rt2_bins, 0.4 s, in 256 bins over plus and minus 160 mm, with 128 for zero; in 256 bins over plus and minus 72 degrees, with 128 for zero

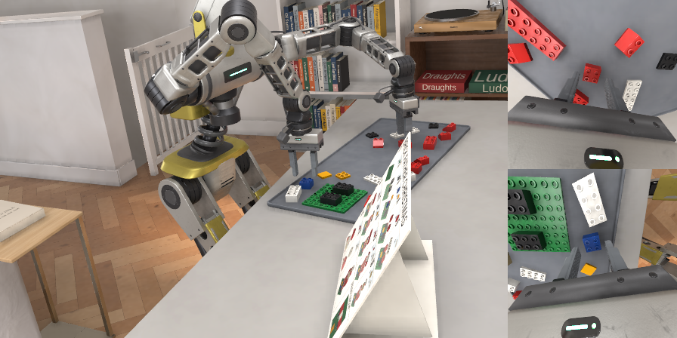R 312 -3 53, 0 1 -100, -96 -27 -1, 46. L 432 364 52, 0 0 -100, -75 66 0, 46. Base. Camera 1234 -1235 717, -62 69 -38, 77 62 -13

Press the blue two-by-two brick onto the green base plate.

0 128 129 111 127 128 129 148 128 128 128 128 128 128 147 128 128 128
